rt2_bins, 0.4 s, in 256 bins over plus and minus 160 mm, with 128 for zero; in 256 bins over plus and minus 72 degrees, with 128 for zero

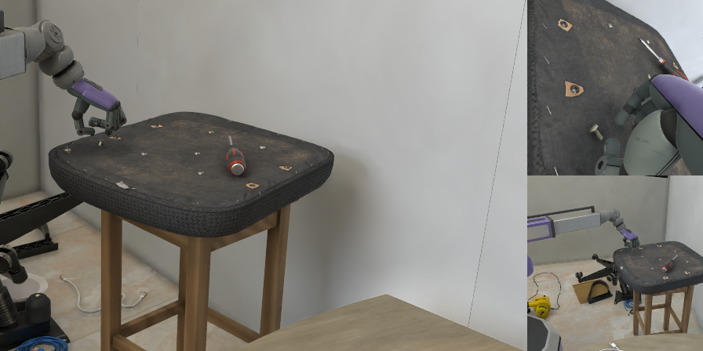R 207 796 223, 0 0 -100, 87 50 0, 5, tips 17 31 104, 18 65 105, 6 36 83, -8 30 77, -18 32 69. Camera 964 -712 783, -24 90 -35, 96 28 7

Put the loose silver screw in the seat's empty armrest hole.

0 125 132 113 128 128 114 239 128 128 128 128 128 128 128 128 130 128 129 129 128 128 129
